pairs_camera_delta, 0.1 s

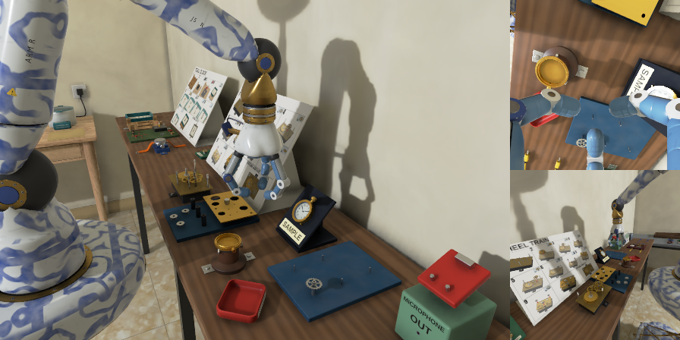R 8 48 680, 0 92 39, 97 -10 24, 33, tips 0 -25 133, 21 12 132, -21 13 132. Base. Camera 1303, -1 -92 -38

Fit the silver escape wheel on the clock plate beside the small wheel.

position x=+29 y=+16 z=-41 rotation rx=-0.4 ry=-0.4 rz=-0.5 thumb thumb_x=+0 thumb_y=+0 thumb_z=+0 index index_x=+1 index_y=+0 index_z=+0 middle middle_x=+0 middle_y=+0 middle_z=+0 | base forward=+0 left=+0 turn_left=+0.0
